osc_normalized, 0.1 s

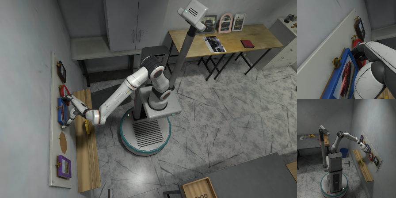R 81 -687 425, -3 -84 -54, -100 4 -1, 136, tips 21 -32 164, 30 168 164, 6 168 165, -18 169 160, -40 165 133. Base. Camera 642 -406 1419, -46 25 -85, 29 95 12

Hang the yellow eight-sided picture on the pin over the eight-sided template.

[-0.004, 0.029, 0.005, 0.000, 0.000, 0.000, -1.00, 0.000, 0.000, 0.000, 0.000, 0.000, 0.000, 0.000, 0.000, 0.000, 0.000, 0.000, 0.000, 0.000, 0.000, 0.000, 0.000, 0.000, 0.000]
